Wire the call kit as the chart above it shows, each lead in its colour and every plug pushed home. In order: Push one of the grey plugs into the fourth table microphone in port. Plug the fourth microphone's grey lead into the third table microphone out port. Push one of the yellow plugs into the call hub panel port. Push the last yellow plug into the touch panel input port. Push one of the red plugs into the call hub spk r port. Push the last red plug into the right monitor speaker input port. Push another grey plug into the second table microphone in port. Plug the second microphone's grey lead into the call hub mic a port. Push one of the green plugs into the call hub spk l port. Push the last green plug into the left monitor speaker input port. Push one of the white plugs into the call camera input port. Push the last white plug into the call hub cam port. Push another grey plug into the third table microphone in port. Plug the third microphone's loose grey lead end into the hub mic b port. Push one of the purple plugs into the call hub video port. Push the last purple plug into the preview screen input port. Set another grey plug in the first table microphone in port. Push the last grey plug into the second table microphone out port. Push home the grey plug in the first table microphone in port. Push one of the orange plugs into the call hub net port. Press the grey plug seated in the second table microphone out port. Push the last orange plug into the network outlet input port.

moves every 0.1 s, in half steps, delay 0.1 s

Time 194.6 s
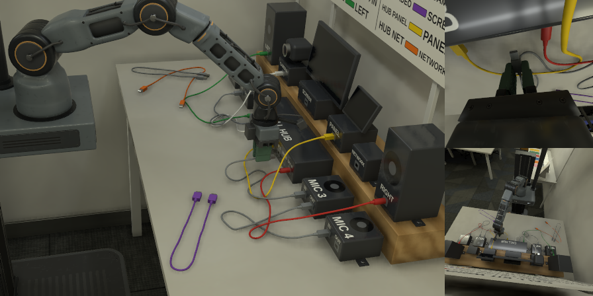C532 R539716589500600500523500403014e469618591

hold
R511514502
R524526506
R530524508
R527510509
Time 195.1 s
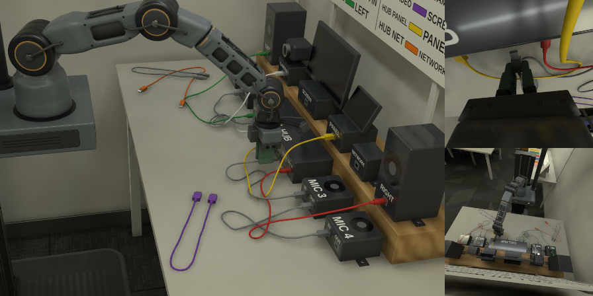C532 R542719590500600500524500403014e471625592

R522502506
R517500505
hold
R514500502
hold
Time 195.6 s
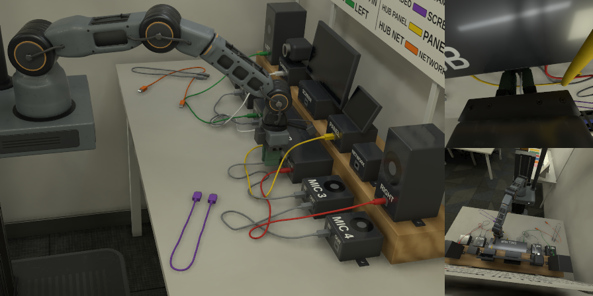C532 R545720591498600500524501403014e472629592

hold
R499500499
R486498495
R478490494
R481480494
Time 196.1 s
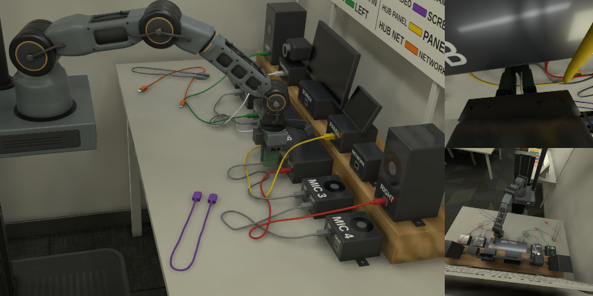C532 R543719590500600500524500403014e471624592

R499478499
R511486502
R514498502
R510510501
R506518503
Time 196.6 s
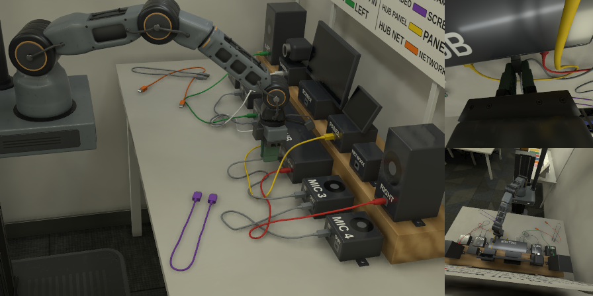C532 R545718590500600500524500403014e471625592

R503522503
R501514501
R504504501
R510498501
R513500504
